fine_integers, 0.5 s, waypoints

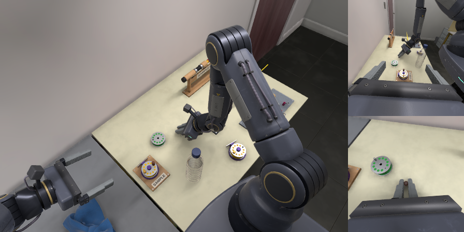R 478 -272 23, 62 22 -75, 33 -94 0, 11. L 457 86 277, -8 -93 -35, -100 8 2, 110. Base. Camera 122 108 882, 41 -40 -82, -73 -69 -2
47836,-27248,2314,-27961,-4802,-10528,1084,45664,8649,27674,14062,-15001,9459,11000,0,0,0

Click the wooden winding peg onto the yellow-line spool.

45787,-27118,4915,-27779,-5257,-10449,0,45674,8651,27669,14056,-15018,9467,11000,17,3,-2
